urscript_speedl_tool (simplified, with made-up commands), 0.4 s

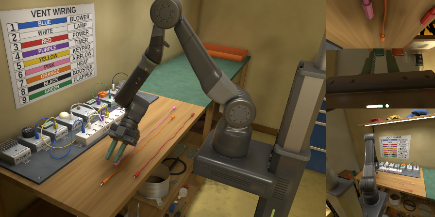R -144 621 843, -34 63 -70, 92 6 -39, 23. Base. Camera 695, 3 43 90, 100 -7 0

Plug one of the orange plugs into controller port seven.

speedl(in_tool([0.022, 0.013, 0.018, 0.04, -0.12, 0.17]), a=5)
rq_move(202)
set_base([0.000, 0.000, 0.000])
